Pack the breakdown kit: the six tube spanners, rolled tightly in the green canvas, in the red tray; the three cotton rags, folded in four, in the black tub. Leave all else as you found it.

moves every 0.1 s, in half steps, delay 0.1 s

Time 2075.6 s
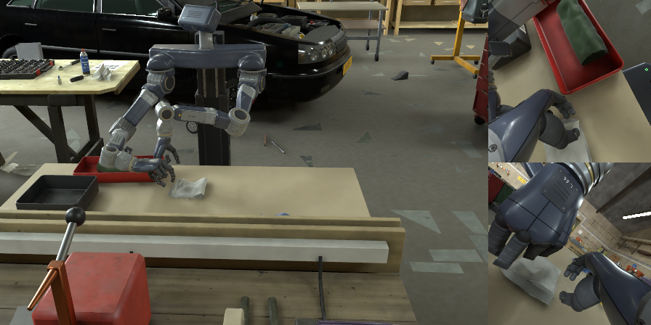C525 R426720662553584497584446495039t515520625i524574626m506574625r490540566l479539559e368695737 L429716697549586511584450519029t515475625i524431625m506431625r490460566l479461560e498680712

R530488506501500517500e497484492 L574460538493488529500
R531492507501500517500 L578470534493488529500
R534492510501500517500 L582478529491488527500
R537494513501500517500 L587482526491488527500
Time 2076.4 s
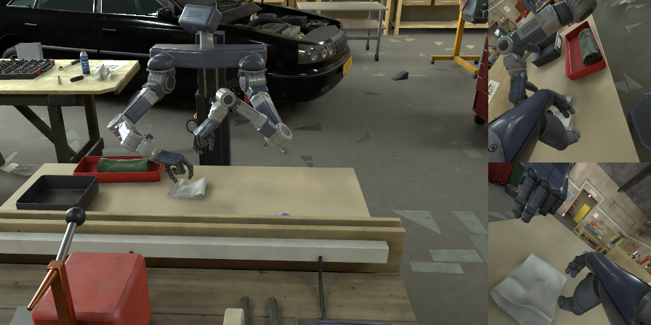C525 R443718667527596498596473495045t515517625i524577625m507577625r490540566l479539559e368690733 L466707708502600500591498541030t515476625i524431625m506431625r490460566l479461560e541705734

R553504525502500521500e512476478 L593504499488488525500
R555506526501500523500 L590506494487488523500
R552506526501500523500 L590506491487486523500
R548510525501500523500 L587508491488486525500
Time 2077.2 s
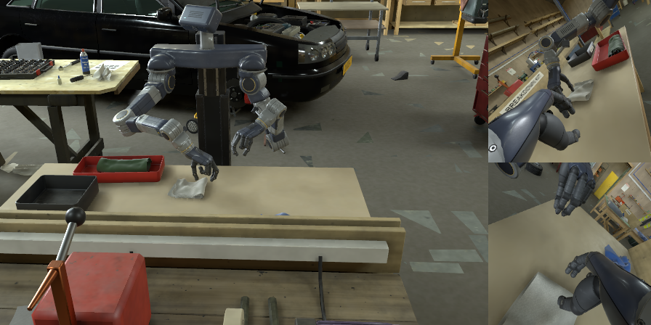C525 R461725676497600500600503494045t515517625i524577625m507577625r490540566l479539559e378682724 L498710703473595482579532552030t515476625i524431625m506431625r490460566l479461560e537726776

R507514507500500506500 L515506495497496503500
hold
hold
hold
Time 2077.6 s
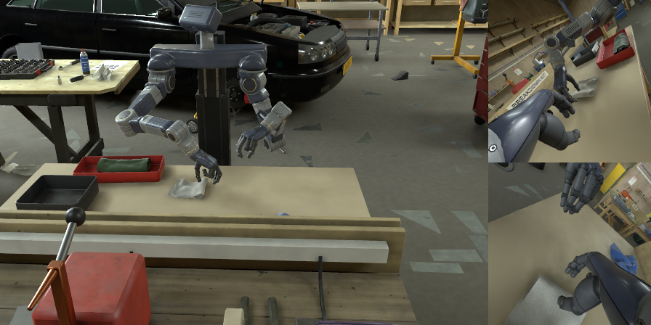C525 R462727677494600501600506494045t515517625i524577625m507577625r490540566l479539559e379682723 L500711702472594480577534553030t515476625i524431625m506431625r490460566l479461560e536726777

R500498503
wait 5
R496500502 L497498503
hold
hold
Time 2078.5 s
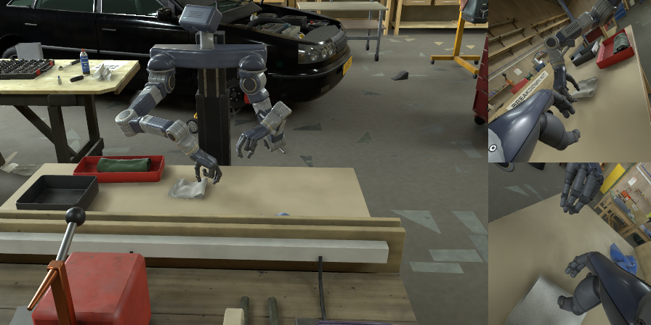C525 R461727677495600501600505494045t515517625i524577625m507577625r490540566l479539559e379682723 L500711702472594481577534553030t515476625i524431625m506431625r490460566l479461560e536726777

hold
R496502502
R492508503
R487514502e490500505
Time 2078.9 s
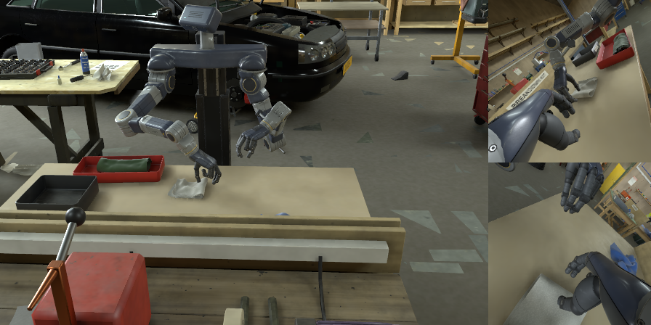C525 R461728677495600501600505494045t515517625i524577625m507577625r490540566l479539559e378683724 L500711702472594481577534553030t515476625i524431625m506431625r490460566l479461560e536726777

R485516502e489502506
R487516502
R493518505
R494514503
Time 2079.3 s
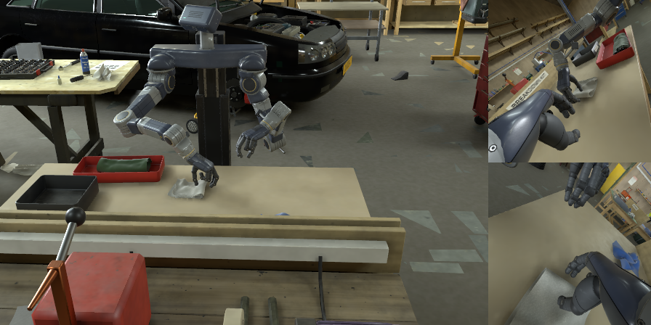C525 R458732677495600501600505494045t515517625i524577625m507577625r490540566l479539559e377684725 L500711702472594481577534553030t515476625i524431625m506431625r490460566l479461560e536726777

R496508502
R499504501
hold
hold
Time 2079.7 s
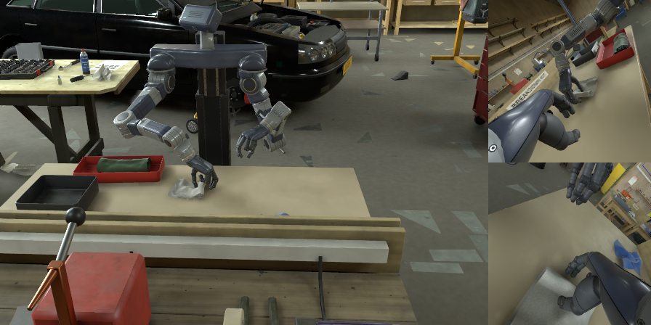C525 R458733677495600501600505494045t515517625i524577625m507577625r490540566l479539559e377685725 L500711702472594481577534553030t515476625i524431625m506431625r490460566l479461560e536726777

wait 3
R499500501
hold
R499502501
hold
hold
R500502503
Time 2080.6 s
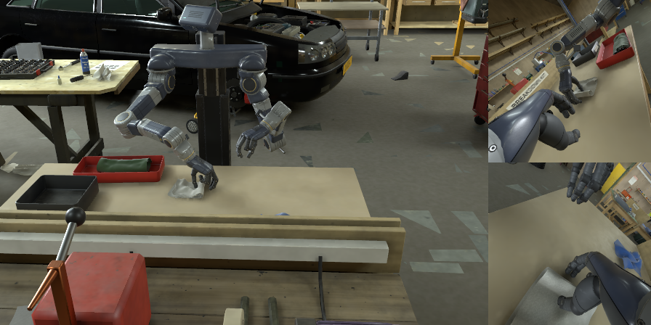C525 R458734677495600501600505494045t515517625i524577625m507577625r490540566l479539559e377685726 L500711702472594481577534553030t515476625i524431625m506431625r490460566l479461560e536726777

hold
hold
hold
Rt500503499i500498500m500498500
Rt500507500i500490500m500490500
